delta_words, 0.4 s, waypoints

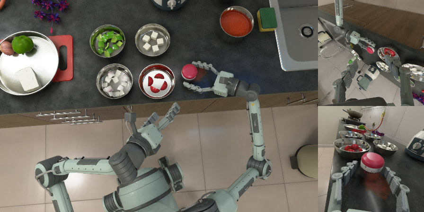R 136 889 293, -87 31 38, 40 0 92, 82. L 21 717 109, 42 64 64, -69 68 -22, 82. Camera 915, 0 98 18, 100 0 0

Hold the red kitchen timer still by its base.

R left 2 down 3 away 1 tipaway 0 close 36 L right 0 tipnear 16 ccw 24 tipright 24
